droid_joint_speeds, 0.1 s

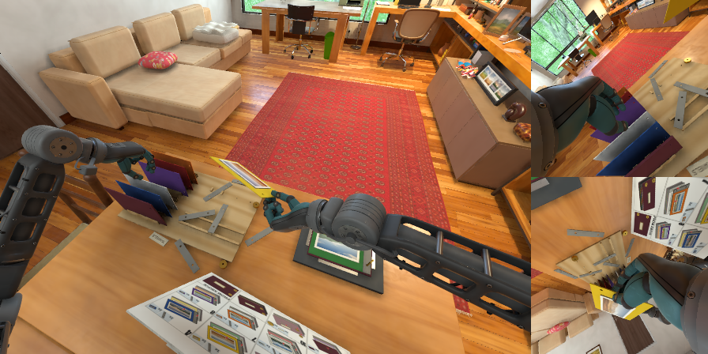R joints 96 31 -99 107 -80 25 49, 520 120 250, 65 74 -15, -61 40 -69, 0, tips 15 39 123, 24 51 124, 7 52 125, -10 43 56. L joints 4 58 26 104 67 -83 -12, 493 534 207, 7 3 -100, -98 19 -6, 20, tips 15 -29 124, 24 -65 126, 6 -64 125, -10 -40 66. Torso joints 303. Base. Camera 233 28 666, 62 24 -75, 36 -93 0

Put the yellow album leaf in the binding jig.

[-0.03, 0.60, 0.13, 0.22, 0.13, 0.35, -0.82, 1.00, 0.000, 0.000, 0.000, 0.000, 0.000, 0.000, 0.000, 0.000, 0.000, 0.000, 0.000, 0.000, -0.05, 0.09, 0.07, -0.25, -0.11, -0.16, 0.23, 0.79, 0.000, 0.000, 0.000, 0.000, 0.000, 0.000, 0.000, 0.000, 0.000, 0.000, 0.000, 0.000, 0.000, 0.000, 0.000, 0.00]
